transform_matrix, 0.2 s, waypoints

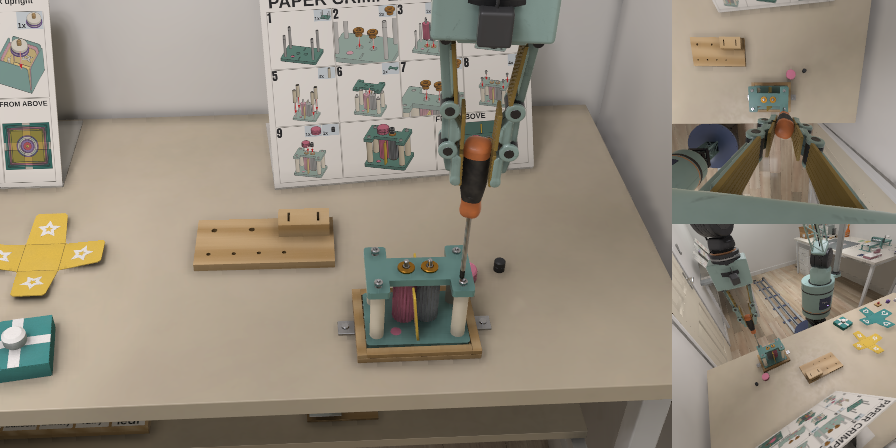R 490 -699 289, 0 0 -100, -14 -99 0, 29. Base. Camera -322 -510 869, 77 -3 -63, -5 -100 0
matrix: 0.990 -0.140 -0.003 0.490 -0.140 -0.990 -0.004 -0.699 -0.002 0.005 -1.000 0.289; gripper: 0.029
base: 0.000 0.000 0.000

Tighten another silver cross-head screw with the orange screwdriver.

matrix: 0.869 -0.494 -0.004 0.491 -0.494 -0.869 -0.004 -0.698 -0.001 0.005 -1.000 0.283; gripper: 0.020
